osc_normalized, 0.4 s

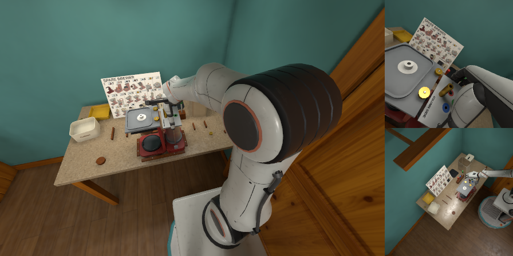R 598 122 248, -2 4 -100, 100 1 -2, 136, tips 22 -20 173, 30 156 173, 6 156 174, -18 155 170, -40 147 146. Base. Camera 16 138 827, 62 -15 -77, -24 -97 0

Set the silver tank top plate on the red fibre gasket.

[0.005, -0.002, 0.073, 0.000, 0.000, 0.000, -1.00, 0.000, 0.000, 0.000, 0.000, 0.000, 0.000, 0.000, 0.000, 0.000, 0.000, -0.007, 0.003, 0.000, 0.000, 0.000, 0.000, 0.000, 0.000]
